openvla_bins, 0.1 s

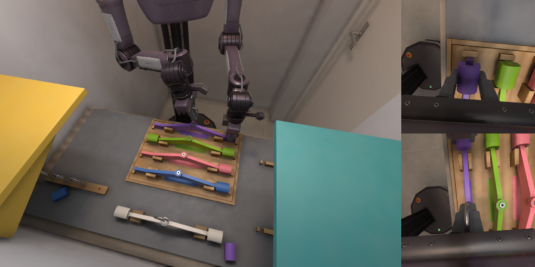R -27 -69 729, 27 57 78, -22 82 -53, 4. L 132 5 782, 1 54 84, -21 83 -52, 35. Base. Camera 1595, -1 -54 -84

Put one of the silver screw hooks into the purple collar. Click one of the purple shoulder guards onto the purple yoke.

128 129 129 128 128 128 0 128 128 129 128 128 128 58 128 128 128
